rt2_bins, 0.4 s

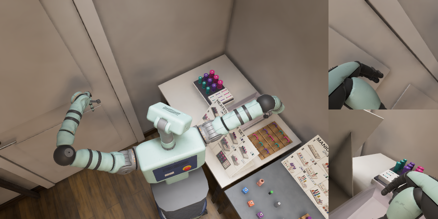R 174 -562 136, -8 47 -88, 91 39 13, 34, tips 13 8 105, 13 71 106, 5 36 62. L 441 330 414, 0 0 -100, -100 0 0, 81, tips 13 10 103, 18 -89 104, 3 -90 105. Base. Camera -432 72 1617, 49 -9 -87, -32 -95 -8

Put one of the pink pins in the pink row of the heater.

0 56 102 104 120 141 82 147 128 128 128 128 128 128 128 128 128 128 128 128 128 128 128 0 128 128 128 128 128 128 128 128 128 128 128 128
